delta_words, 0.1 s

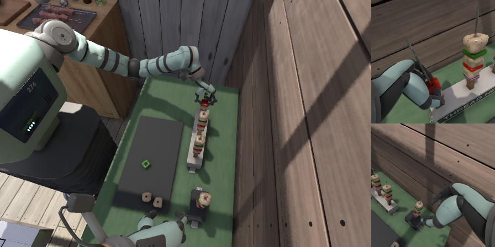R -16 378 22, -1 91 42, 100 0 1, 19, tips 13 17 104, 13 62 105, 5 36 62. L 112 605 447, -8 89 -45, -98 0 18, 13, tips 14 -21 91, 14 -56 92, 6 -37 52. Base. Camera 751, 5 86 51, 100 -6 0

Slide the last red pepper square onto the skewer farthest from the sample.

R right 0 open 1t500500500i500500500m500500499 L right 0 close 13t501491498i502508499m500500500 B500500500
